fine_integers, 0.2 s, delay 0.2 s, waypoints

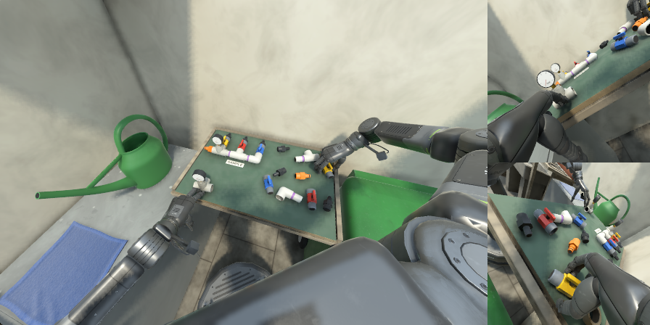R 349 -525 32, 0 0 -100, 24 97 0, 50, tips 15 14 124, 24 80 125, 7 80 125, -10 40 66, -21 39 59. L 379 47 17, 35 -23 -91, -75 50 -42, 96, tips 15 12 123, 23 -106 124, 6 -106 125, -10 -40 66, -22 -39 60. Base. Head -20 49. Camera 64 -29 599, 61 -23 -76, -35 -94 0
34944,-52498,3242,-3768,-31173,15,5046,1531,1425,12429,2388,7958,12526,654,7984,12503,-964,4008,6604,-2112,3874,5922,37888,4654,1655,-13591,25451,-5618,9600,1508,1228,12299,2325,-10555,12428,595,-10617,12531,-975,-4043,6636,-2169,-3919,6011,0,0,0,-3570,8635

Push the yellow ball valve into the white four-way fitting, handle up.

34944,-52498,3642,-3732,-31178,-115,5066,1545,1417,12430,2389,7979,12528,647,8002,12519,-966,4010,6619,-2087,3877,5924,37885,4643,1665,-13544,25505,-5584,9600,1501,1201,12308,2260,-10565,12424,550,-10619,12530,-974,-4060,6657,-2142,-3953,6044,-1,5,-1,-3540,8612
